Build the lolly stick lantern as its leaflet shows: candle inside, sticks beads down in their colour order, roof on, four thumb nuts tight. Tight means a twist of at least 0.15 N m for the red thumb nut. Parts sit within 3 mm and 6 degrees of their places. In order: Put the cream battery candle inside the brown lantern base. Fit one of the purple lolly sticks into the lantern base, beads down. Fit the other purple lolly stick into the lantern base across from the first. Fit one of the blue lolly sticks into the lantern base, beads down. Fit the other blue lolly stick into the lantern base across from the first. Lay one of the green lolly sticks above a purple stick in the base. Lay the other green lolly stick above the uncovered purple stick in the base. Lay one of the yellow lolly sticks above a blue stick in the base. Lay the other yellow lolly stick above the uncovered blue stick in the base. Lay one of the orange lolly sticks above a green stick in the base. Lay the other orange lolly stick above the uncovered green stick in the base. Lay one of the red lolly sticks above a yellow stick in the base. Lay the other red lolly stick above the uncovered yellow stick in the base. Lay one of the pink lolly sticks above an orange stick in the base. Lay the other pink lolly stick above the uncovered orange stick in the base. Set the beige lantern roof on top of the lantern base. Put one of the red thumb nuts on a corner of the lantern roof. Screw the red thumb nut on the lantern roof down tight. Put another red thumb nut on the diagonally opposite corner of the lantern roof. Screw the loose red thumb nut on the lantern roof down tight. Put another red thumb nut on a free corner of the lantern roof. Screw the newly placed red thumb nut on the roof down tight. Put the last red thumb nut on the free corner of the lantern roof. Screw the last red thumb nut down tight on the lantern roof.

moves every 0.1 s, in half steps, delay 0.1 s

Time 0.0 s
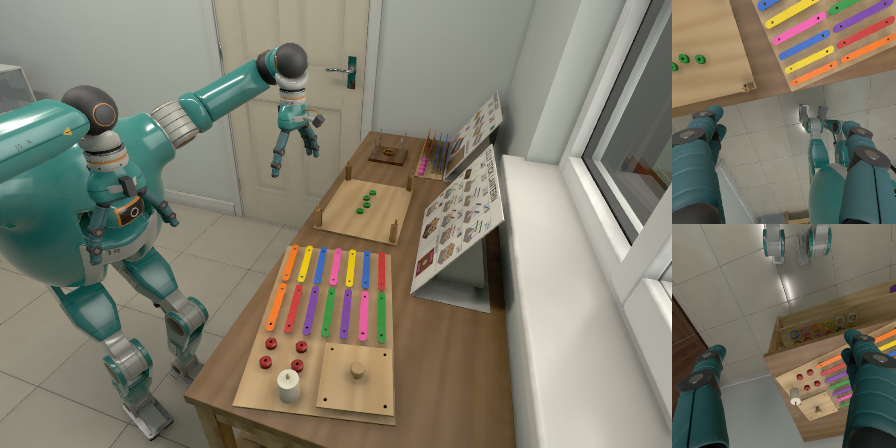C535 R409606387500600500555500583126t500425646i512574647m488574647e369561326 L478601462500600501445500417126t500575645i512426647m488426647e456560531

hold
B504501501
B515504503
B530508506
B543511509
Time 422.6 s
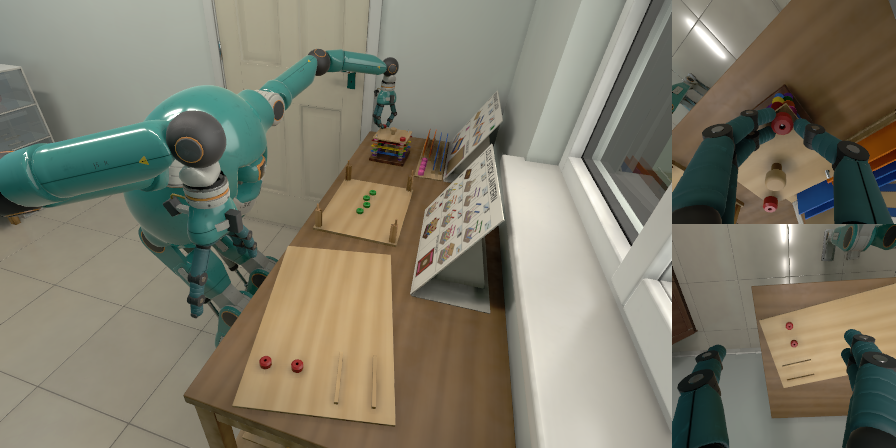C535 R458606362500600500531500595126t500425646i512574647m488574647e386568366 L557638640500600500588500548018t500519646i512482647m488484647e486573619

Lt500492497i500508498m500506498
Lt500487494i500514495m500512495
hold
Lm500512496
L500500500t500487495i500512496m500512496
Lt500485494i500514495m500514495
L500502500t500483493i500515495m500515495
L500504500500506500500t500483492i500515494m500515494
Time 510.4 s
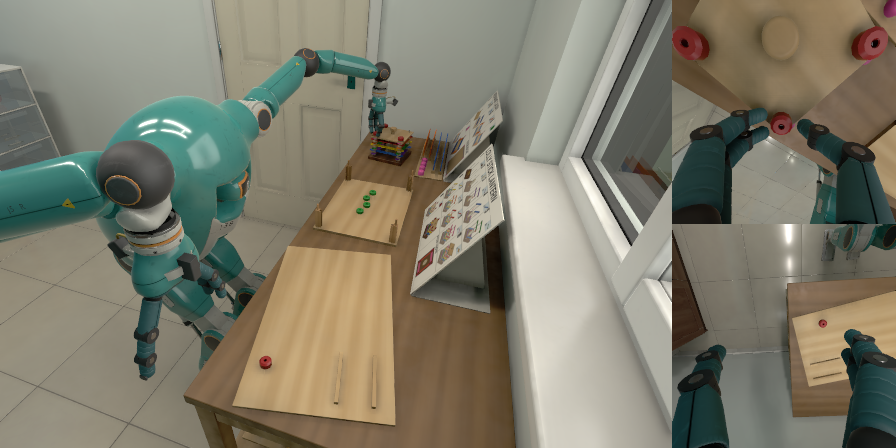C535 R450606337500600500531500595126t500425646i512574647m488574647e378568341 L547638617500600500529500404031t500523645i512474646m488476647e476568593

L502502500500408500500
L502500500500410500500t500498500i500502500m500503500
L500500502498440500500t500491500i500510500m500510500
Lt500496499i500503499m500504499
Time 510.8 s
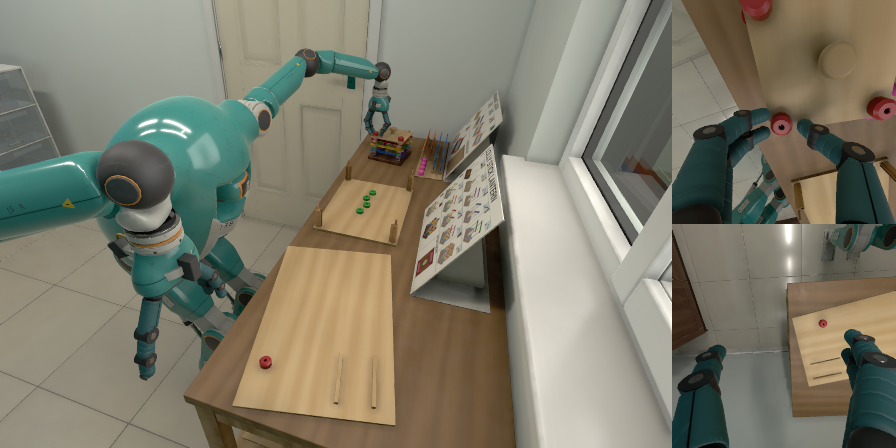C535 R450606337500600500531500595126t500425646i512574647m488574647e378568341 L547639618500600500577500436029t500523645i512477646m488477647e477569593

L500500500500496500500t500499500i500501500m500502500
Lt500501500i500504500m500505500
Lt500502501i500503501m500504500
Li500504501m500505500
Lt500496499i500503499m500504499
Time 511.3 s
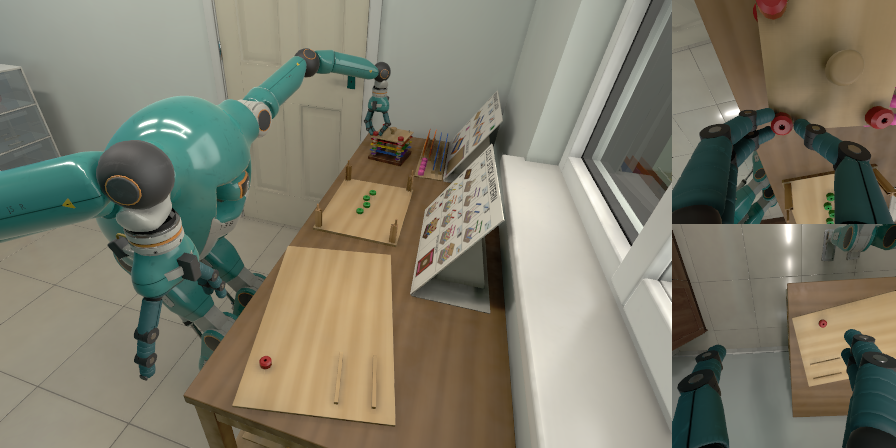C535 R450606337500600500531500595126t500425646i512574647m488574647e378568341 L547639618501600500583499444020t500520645i512483647m488484647e477569593

Lt500486495i500509496m500510496
Lt500479491i500515493m500516493
Lt500480490i500516493m500518492
Lt500480491i500517493m500519492
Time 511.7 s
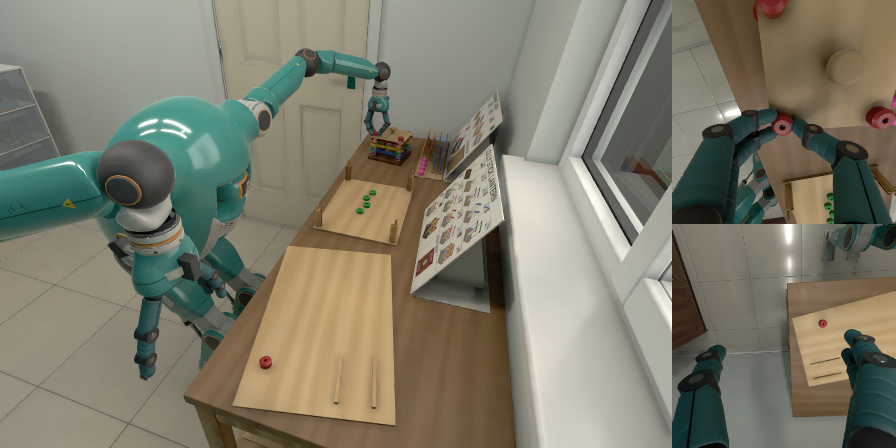C535 R450606337500600500531500595126t500425646i512574647m488574647e378568341 L547639618501600500583499444014t500516644i512485646m488485646e477569593

hold
L500500500
L500502500500502500500
L500506500500510500500
L500508500500520500500
L500508500500526500500
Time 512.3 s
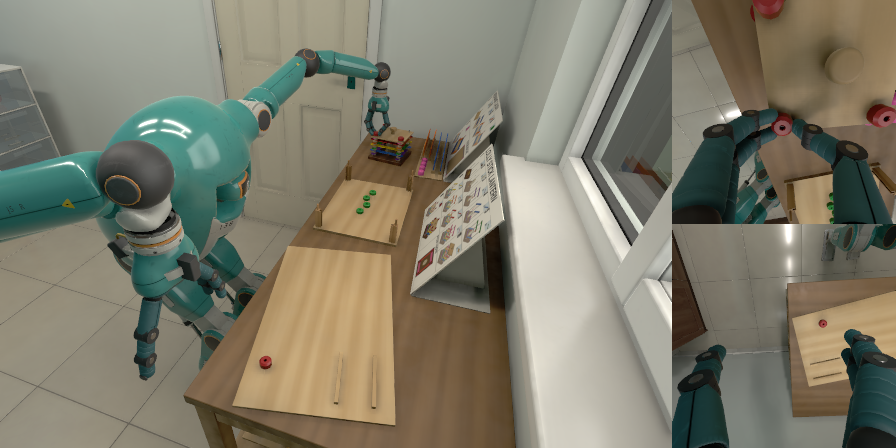C535 R450606337500600500531500595126t500425646i512574647m488574647e378568341 L547639618501600500581499441013t500516644i512485646m488486646e477569593

L500508500500528500500i500515494
L500508500500528500500
L502506500500528500500m500516493
L502506500500528500500
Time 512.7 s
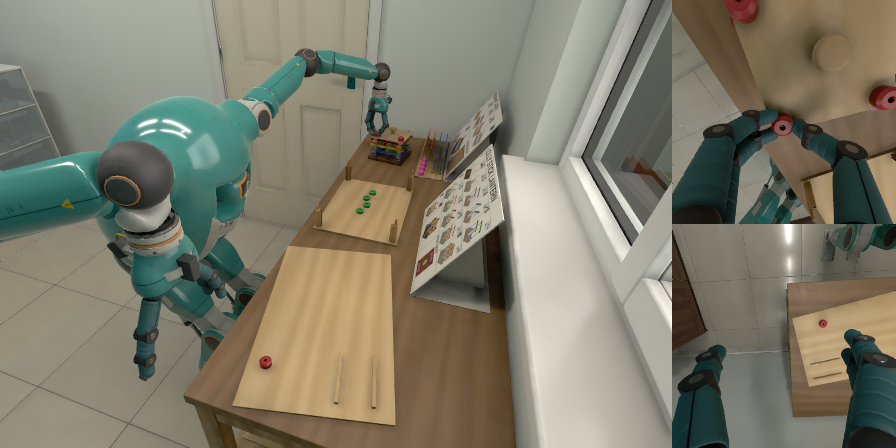C535 R450606337500600500531500595126t500425646i512574647m488574647e378568341 L546639618501600500567499426012t500516644i512486645m488487646e477569593

L502506500500528500500
L502506500500520500500m500514494
hold
hold
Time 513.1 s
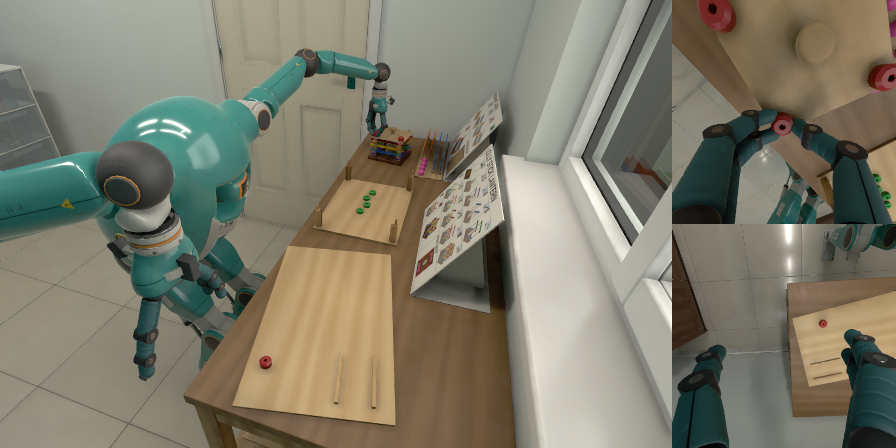C535 R450606337500600500531500595126t500425646i512574647m488574647e378568341 L546639617500600500554500416012t500516644i512485646m488488645e477569593

L504506503500514500500
L504506503500528500500
L502506500500534500500
L502506500500534498500
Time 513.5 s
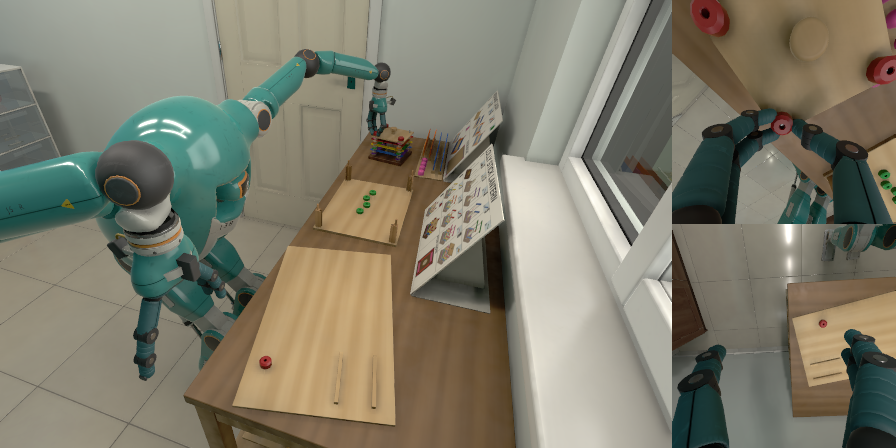C535 R450606337500600500531500595126t500425646i512574647m488574647e378568341 L546639618500600500545500411013t500516644i512484646m488488645e477569593

L504506501500532500500i500518493m500512495
L504506501500530500500
L504506501498520500500i500519493m500508497
hold
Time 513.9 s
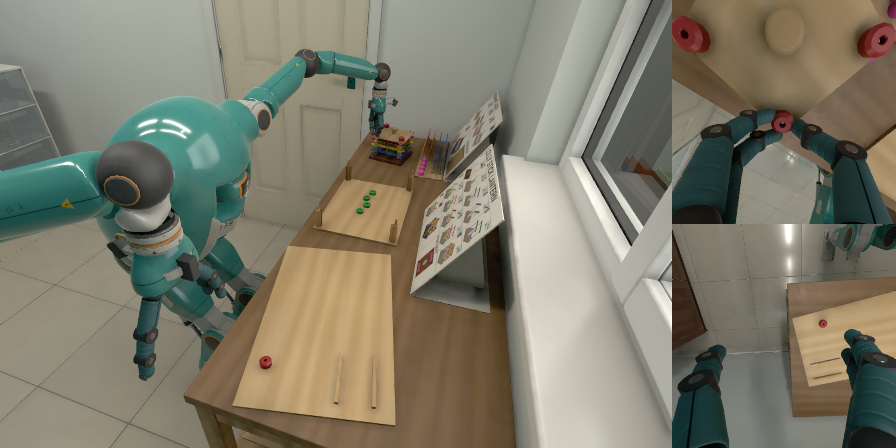C535 R450606337500600500531500595126t500425646i512574647m488574647e378568341 L546639618500600501524500403011t500515644i512483646m488492644e477569593

Li500517494m500506498
hold
Lt500486494i500512496m500504498
L502502500t500495498i500505499m500502499
L502498500t500501500i500499500m500499500
Lt500502500i500499500m500498500
Lt500503500i500497500m500497500
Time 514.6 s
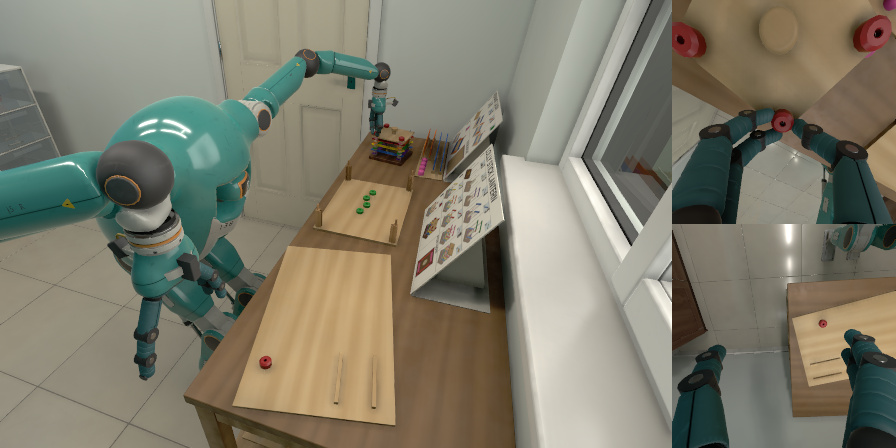C535 R450606337500600500531500595126t500425646i512574647m488574647e378568341 L546639618500600500521500402013t500516644i512482646m488491645e477569593

Lt500504500i500497500m500496500
Lt500506501i500495500m500488501
Lt500504501i500497500m500485501
Li500499500m500485501
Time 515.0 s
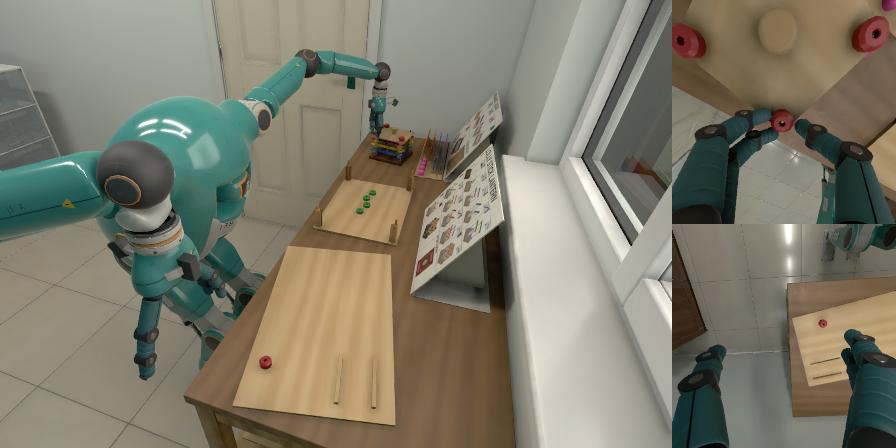C535 R450606337500600500531500595126t500425646i512574647m488574647e378568341 L547639618500600500520500402024t500522645i512477646m488484645e477569593

Lt500502500m500494501
Lm500500501
L504498501t500501500
L508496502500494500500
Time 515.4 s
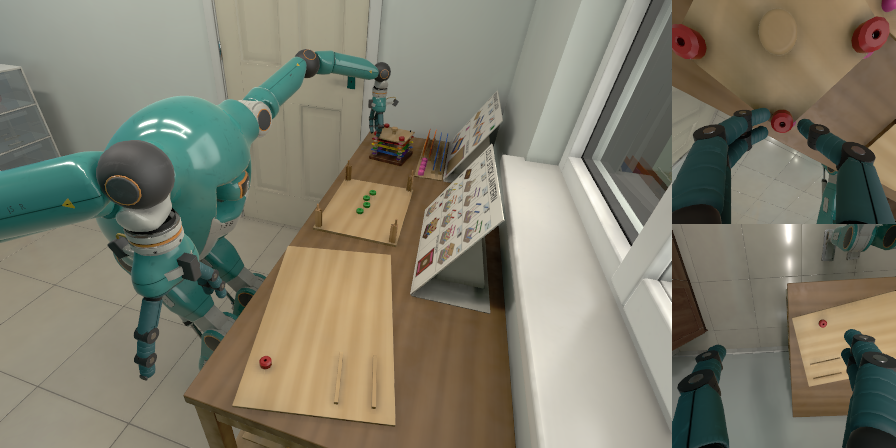C535 R450606337500600500531500595126t500425646i512574647m488574647e378568341 L547639618500600500520499402031t500524645i512477646m488475647e477569593

L506498501500460500500
L504502501500424500500
L502502502500410500500
L502500502500414500500t500496500i500503500m500505499
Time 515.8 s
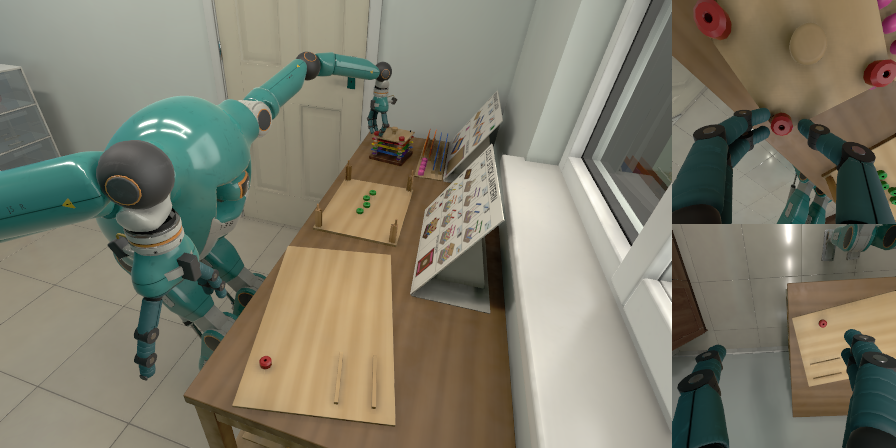C535 R450606337500600500531500595126t500425646i512574647m488574647e378568341 L548639618500600500548500412030t500524645i512477646m488477647e478571593

L502498500500446500500t500490500i500510500
L500500500t500496500m500505500
L500500500500498500500t500495500i500504500m500504500
Lt500501500i500499500m500504500
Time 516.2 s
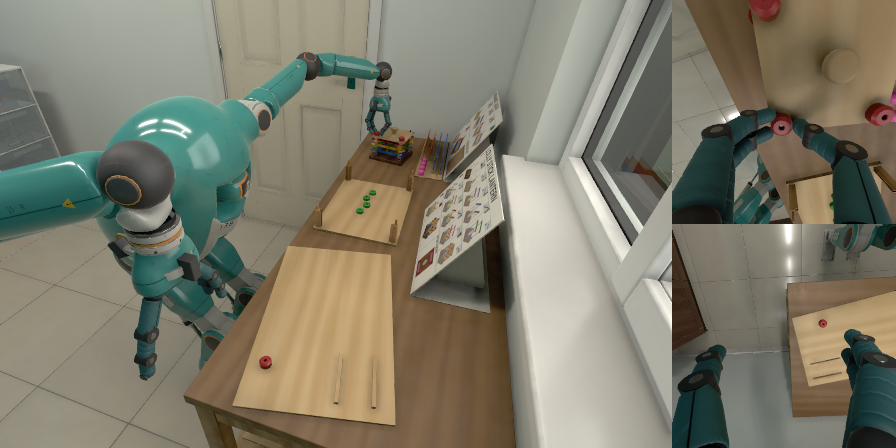C535 R450606337500600500531500595126t500425646i512574647m488574647e378568341 L548638618501600500579500439019t500518645i512483647m488481646e478572593

Lm500505500
Lt500495498i500505499m500503499
Lt500487495i500511497m500509497
Lt500486495i500512496m500510496
Lt500486494i500511496m500511495
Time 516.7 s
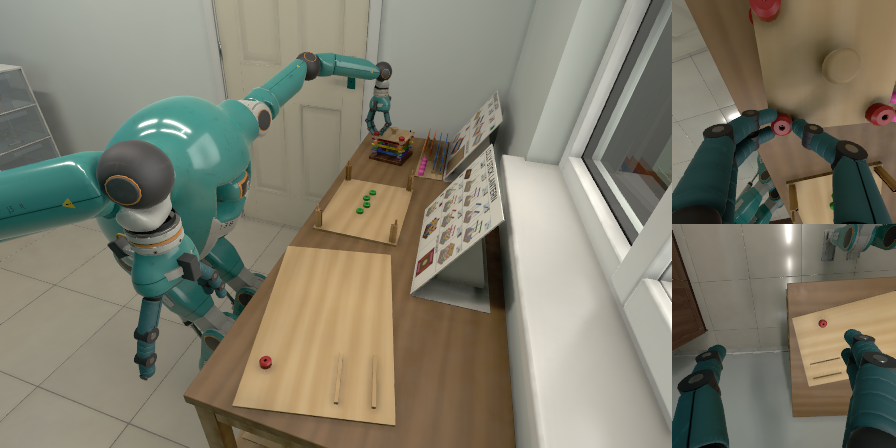C535 R450606337500600500531500595126t500425646i512574647m488574647e378568341 L548639618501600500579500439015t500516645i512485646m488483647e478571593

L500502500t500486494m500512495
Lt500484493i500512495m500513495
L500502500t500483493i500513495m500514495
L500504500500510500500t500481491i500515494m500515494
L498506500500522500500i500514494
L498506500500526500500
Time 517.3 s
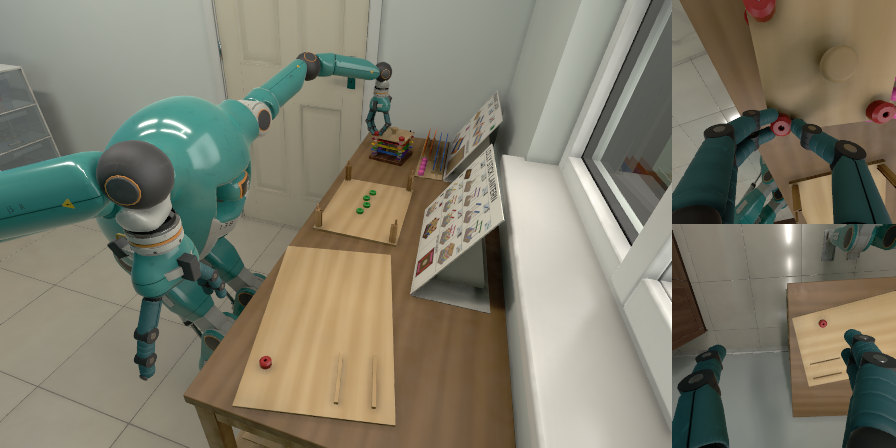C535 R450606337500600500531500595126t500425646i512574647m488574647e378568341 L548639618501600500576500435013t500515644i512486646m488484646e478572593

L498506500500528502500t500482492
L500504500500528502500
L500504500500528500500
L500504500500530500500
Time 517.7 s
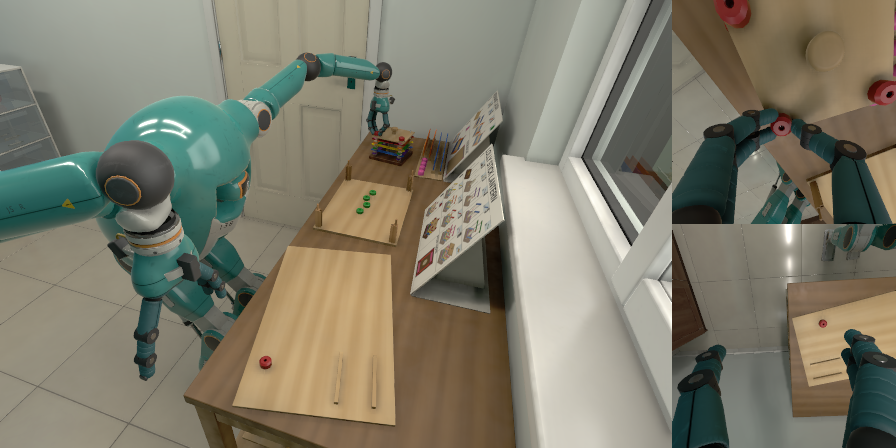C535 R450606337500600500531500595126t500425646i512574647m488574647e378568341 L548639618500600500563500422013t500515644i512486646m488485645e478572594

L500504502500528500500
L500504502500518500500t500482491i500516494
hold
Lm500512496
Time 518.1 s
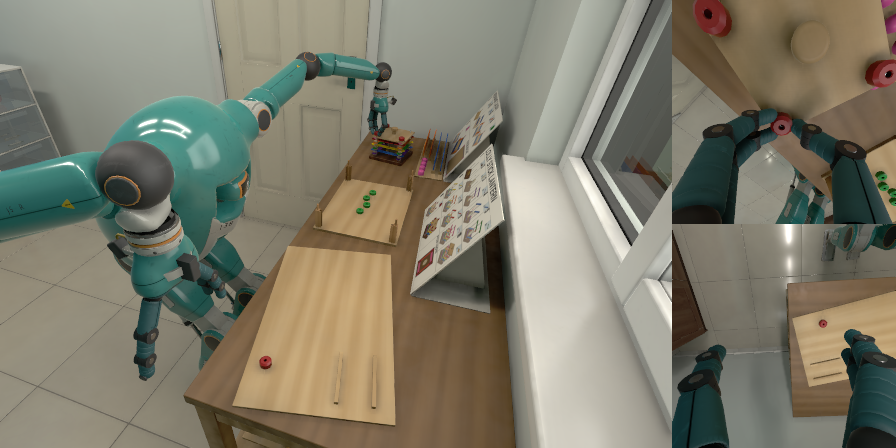C535 R450606337500600500531500595126t500425646i512574647m488574647e378568341 L548639618500600500549500413013t500515644i512485646m488486645e478572593

hold
L502504502500504500500
L502504502500514500500
L502504502500526500500
L502504502500532498500
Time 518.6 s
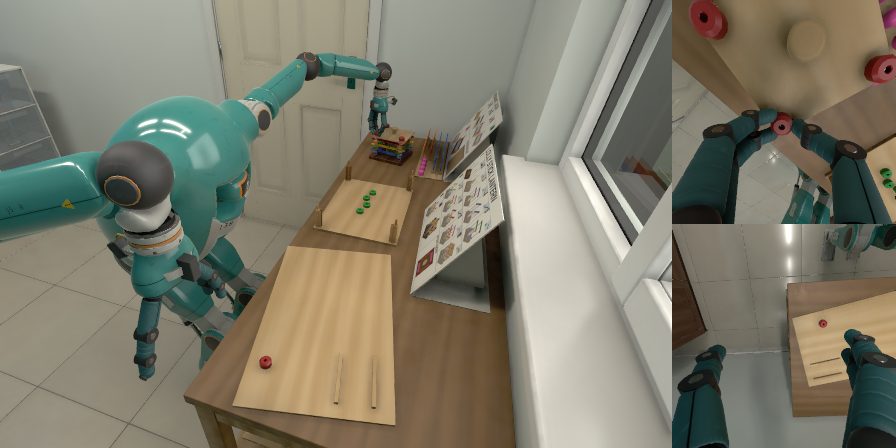C535 R450606337500600500531500595126t500425646i512574647m488574647e378568341 L548639618500600500543500410013t500515644i512485646m488486645e478572594

L502504500500534498500
L502504500500534500500m500510496
L502504500500532500500
L502504500500520500500
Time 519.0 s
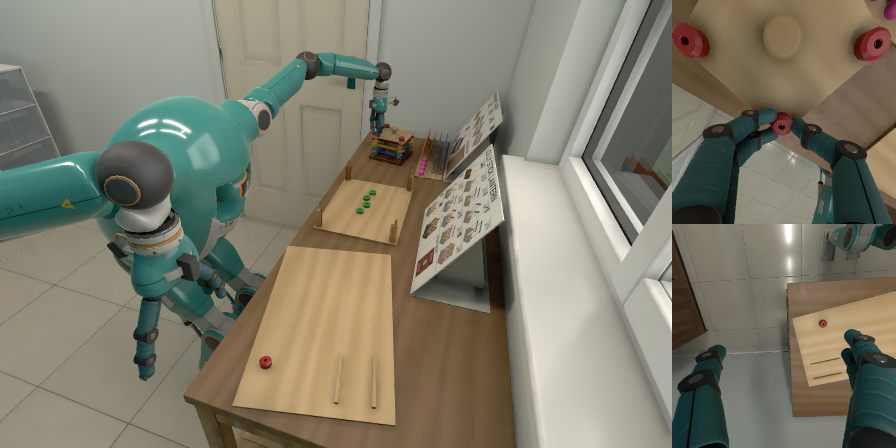C535 R450606337500600500531500595126t500425646i512574647m488574647e378568341 L547639618500600500524500403013t500515644i512484646m488487645e477571593

L502504500500510500500
hold
hold
L504504501500516500500
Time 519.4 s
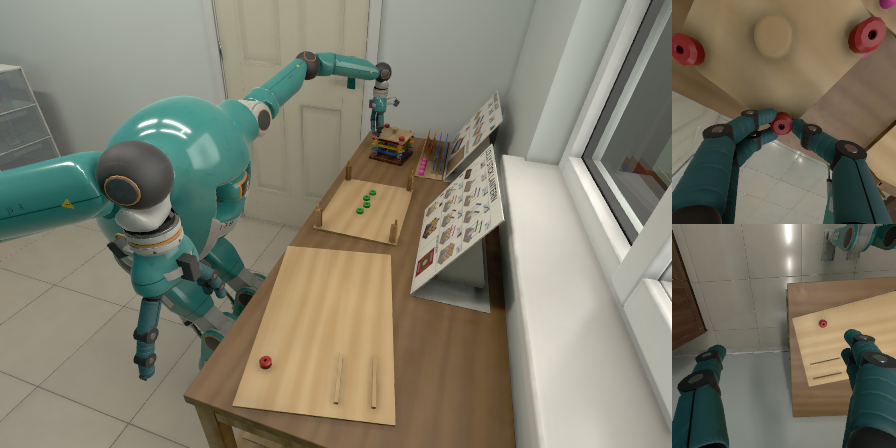C535 R450606337500600500531500595126t500425646i512574647m488574647e378568341 L547639618500600500516500401013t500516644i512484646m488487645e477571593

L504504501500528500500
L504504501500534500500i500519493m500509497
L504504501498534498500
L504504499498532498500i500520492
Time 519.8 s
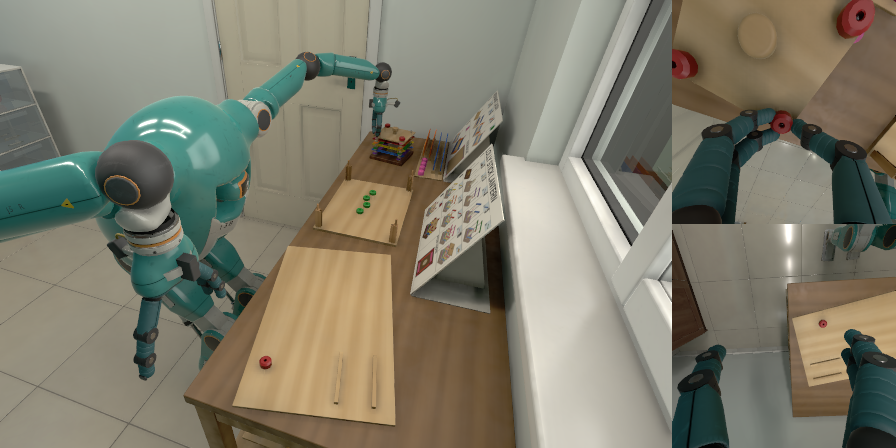C535 R450606337500600500531500595126t500425646i512574647m488574647e378568341 L547639618500600500497500400012t500515644i512483646m488488645e478572594

L502504498500530500500
L502504498500520500500m500505498
hold
hold
